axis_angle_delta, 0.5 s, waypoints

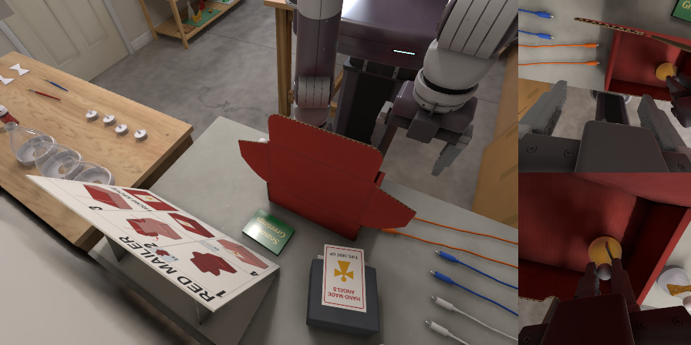R 374 -35 79, 0 1 -100, 44 -90 0, 19. L 387 149 236, 0 0 -100, 0 -100 0, 94. Base. Camera 759 118 615, -47 -37 -80, -52 85 -8

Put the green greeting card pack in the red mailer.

right position: 0.0 0.0 0.0; rotation: -0.79 0.12 -0.60 0.4; gripper: 3.4
left position: -0.1 -0.1 0.0
base: 0.0 0.0 0.0
